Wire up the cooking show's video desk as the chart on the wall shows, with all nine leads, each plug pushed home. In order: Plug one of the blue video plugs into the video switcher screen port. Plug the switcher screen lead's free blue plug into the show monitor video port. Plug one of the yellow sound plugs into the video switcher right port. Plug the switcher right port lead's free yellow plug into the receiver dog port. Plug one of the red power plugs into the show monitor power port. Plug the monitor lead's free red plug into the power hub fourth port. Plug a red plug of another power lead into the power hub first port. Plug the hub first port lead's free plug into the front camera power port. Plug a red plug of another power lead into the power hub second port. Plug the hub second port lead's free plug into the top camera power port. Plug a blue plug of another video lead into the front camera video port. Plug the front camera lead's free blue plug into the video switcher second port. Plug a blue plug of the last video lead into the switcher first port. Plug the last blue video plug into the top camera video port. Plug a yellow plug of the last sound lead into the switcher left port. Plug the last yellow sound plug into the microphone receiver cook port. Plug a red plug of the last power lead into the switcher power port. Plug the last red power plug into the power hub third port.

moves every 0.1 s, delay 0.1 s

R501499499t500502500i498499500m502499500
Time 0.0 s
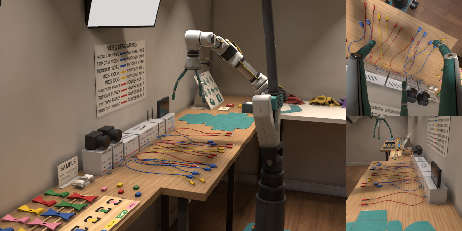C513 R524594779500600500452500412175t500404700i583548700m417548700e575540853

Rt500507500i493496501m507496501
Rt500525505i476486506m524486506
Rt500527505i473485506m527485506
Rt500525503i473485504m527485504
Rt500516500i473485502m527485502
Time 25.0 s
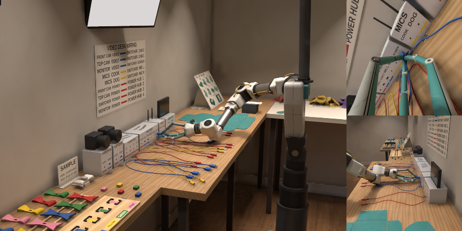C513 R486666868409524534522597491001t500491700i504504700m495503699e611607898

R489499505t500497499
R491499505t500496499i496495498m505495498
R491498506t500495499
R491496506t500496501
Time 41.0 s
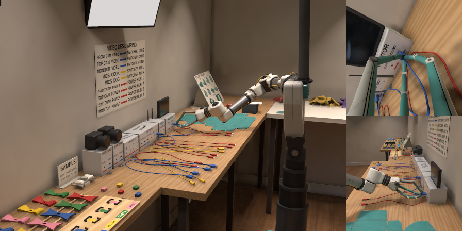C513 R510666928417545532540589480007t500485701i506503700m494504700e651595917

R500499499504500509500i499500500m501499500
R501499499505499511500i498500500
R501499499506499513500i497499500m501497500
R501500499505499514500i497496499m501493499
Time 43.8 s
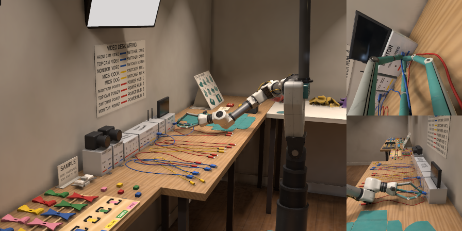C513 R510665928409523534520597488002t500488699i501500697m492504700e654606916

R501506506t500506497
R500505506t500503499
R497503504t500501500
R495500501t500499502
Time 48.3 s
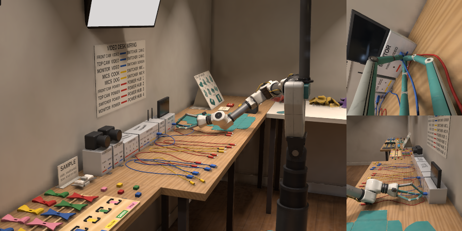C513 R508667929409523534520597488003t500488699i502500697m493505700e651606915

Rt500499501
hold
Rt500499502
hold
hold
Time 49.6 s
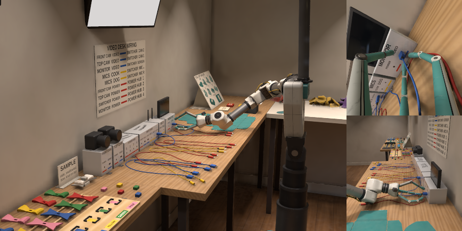C513 R507667928409524534521597488041t500459699i518510699m483510699e651606915

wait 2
R506489496499502497500
R511479493497504493500
R514471487494508488500
R516471483492513484500
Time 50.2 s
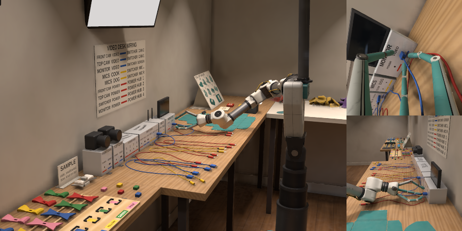C513 R509665928410527535523596486040t500460699i517510699m483510699e653604916

R516474479490516480500
R518477477489518478500
R520477468484525476500e465462496
R522477457480533474500e446460489
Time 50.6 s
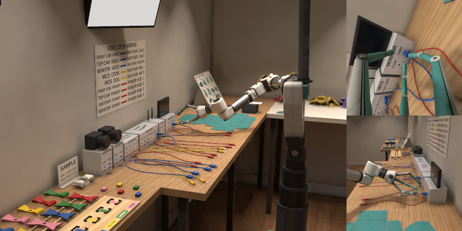C513 R514657923423546544537589472040t500460699i517510699m483510699e651594917

R524480442476541474500e429460480
R526483431474547476500
R527487423474551481500
R526490419475553487500
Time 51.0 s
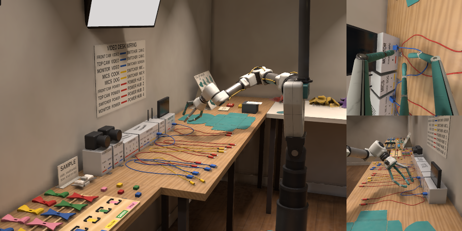C513 R523653909459574553539566436040t500460699i517510699m483510699e633582913

R525493418477554492500
R525496419478554496500e457497473
R525499420480554499500e468497478
R526501421482553502500e479491484
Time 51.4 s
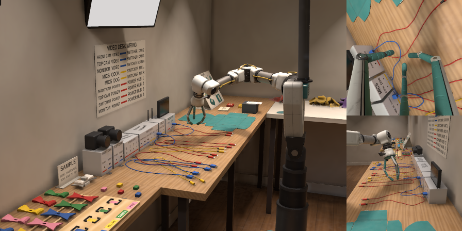C513 R534652883497591542499542409040t500460699i517510699m483510699e613578902

R527502420484553505500e485493488
R528504421485553507500e494497495
R529506420487555508500
R529508421489556509500
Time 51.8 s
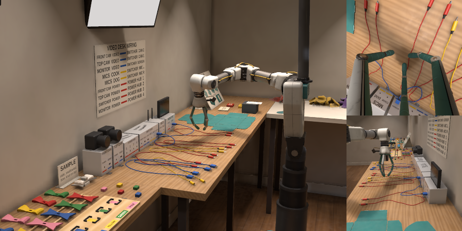C513 R544653856511597521445524420040t500460699i517510699m483510699e607576898

R530511421492557510500
R531514422494558510500
R530518428496555510500
R528522435497551508500
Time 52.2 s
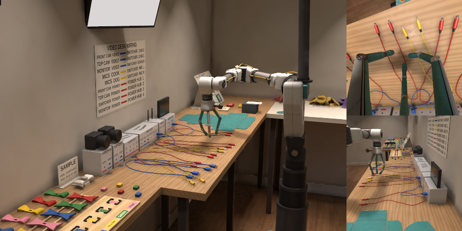C513 R553657830508600505406509466040t500460699i517510699m483510699e605578896

R522524451498539506500
R514524467498527504500
R508518483499515502500
hold
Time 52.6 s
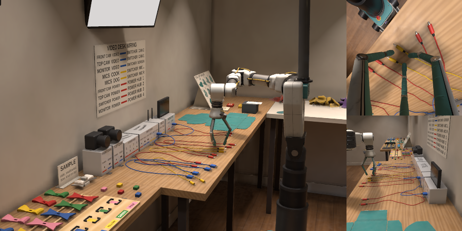C513 R560664812501600501401501513040t500460699i517510699m483510699e600584892

hold
hold
hold
hold
hold
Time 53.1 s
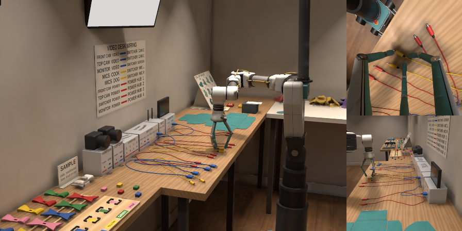C513 R561667810501600500402501519040t500460699i517510699m483510699e600586892

R500504499
R500508499499501500500
R500511499
R500509499
R501507498
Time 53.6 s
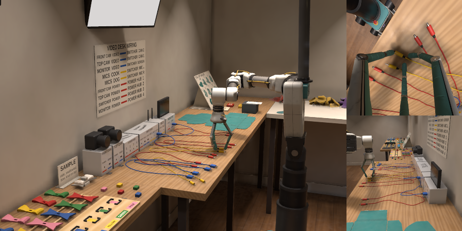C513 R561669811501600500402501520040t500460699i517510699m483510699e600587892

R502505498
R503503498
R503502499
R502501499
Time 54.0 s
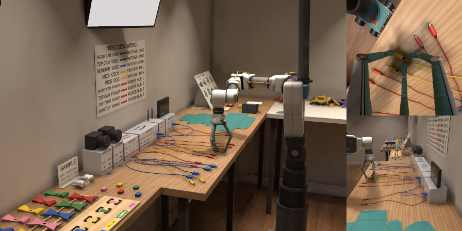C513 R561671810501600499402501520040t500460699i517510699m483510699e600589892

hold
Rt500500501
hold
hold
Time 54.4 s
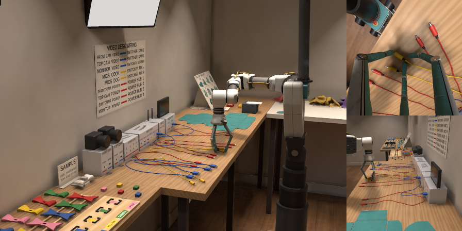C513 R561672810501600499402501520041t500460700i517510699m483510699e601589892

Rt500501500
Rt500501499
R500500499t500502498
hold
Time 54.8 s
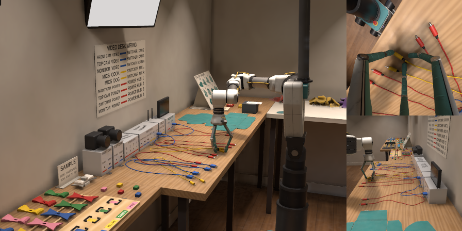C513 R561672810501600499402501520041t500460700i517510699m483510699e601589892

hold
R501500499t500500501
Rt500499502
hold
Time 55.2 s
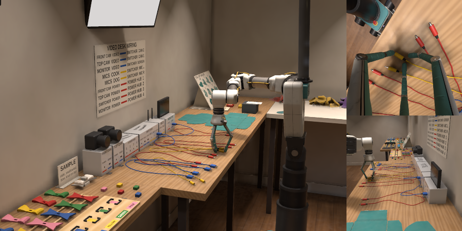C513 R561672810501600499402501520040t500461699i517510699m483510699e601589892

Rt500499501
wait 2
Rt500501499
Ri496498501m504497501
Rt500502498
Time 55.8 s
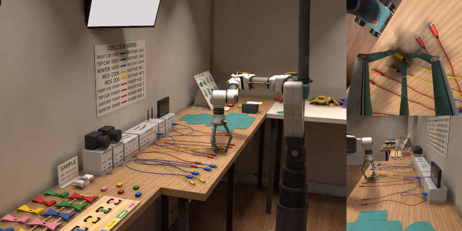C513 R561672810501600499402501520041t500459700i517510699m483510699e601589893

Ri495498501
Ri494497500m505497500
Rt500500501i493496499m506497500
Rt500499502i494496499m506497500
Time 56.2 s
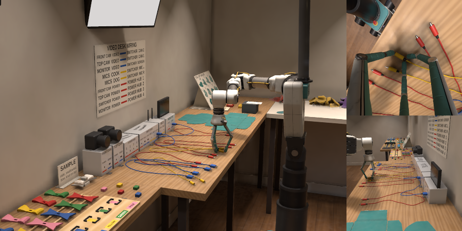C513 R561672810501600499402501520032t500461698i511507701m488507700e601589893

Rt500500502m504498499
Rt500500502
Rt500500501
Rt500500499
